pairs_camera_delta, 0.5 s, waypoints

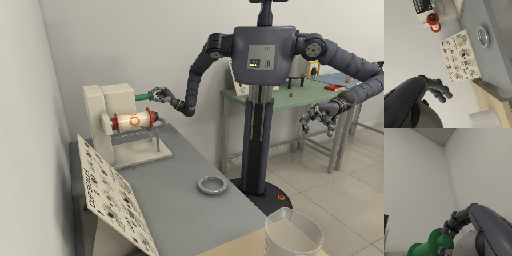R -211 -173 1401, -91 15 -38, -20 -98 8, 15, tips 15 32 124, 23 63 124, 6 62 126, -10 43 56, -22 42 51. L 447 11 921, -30 68 -66, 95 21 -22, 58, tips 15 -10 124, 24 -83 125, 7 -83 125, -10 -40 66, -21 -39 59. Base. Camera 634, -2 -92 -40

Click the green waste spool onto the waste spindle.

R: position x=-11 y=+2 z=-5 rotation rx=+0.0 ry=-0.1 rz=+0.1 grip=-14 thumb thumb_x=+0 thumb_y=+20 thumb_z=-7 index index_x=-1 index_y=-7 index_z=-2 middle middle_x=-1 middle_y=-14 middle_z=-6 ring ring_x=+0 ring_y=+0 ring_z=+0 little little_x=+0 little_y=+0 little_z=+0 | L: position x=+0 y=+0 z=+0 grip=+1 thumb thumb_x=+0 thumb_y=+0 thumb_z=+0 index index_x=+0 index_y=+0 index_z=+0 middle middle_x=+0 middle_y=+0 middle_z=+0 ring ring_x=+0 ring_y=+0 ring_z=+0 little little_x=-1 little_y=+0 little_z=+0 | base forward=+0 left=+0 turn_left=+0.0
